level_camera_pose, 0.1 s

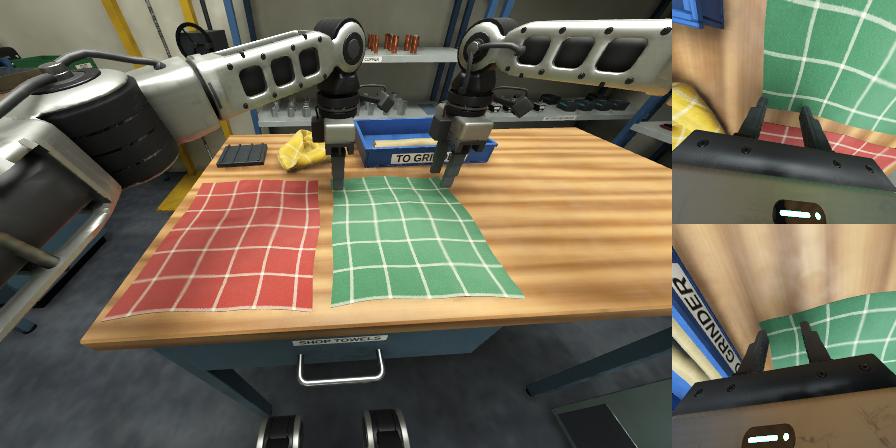R 219 242 411, 0 100 0, 6 0 -100, 46. L 3 241 400, 0 100 -1, 6 -1 -100, 46. Base. Head -3 43. Camera 1120, 0 68 73, 100 0 0
R555560353500600500506500400046 L501560350500600499506499400046 B500500500 E500500

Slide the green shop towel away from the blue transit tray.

R555562352 L501562350500600500506500400046 E501500
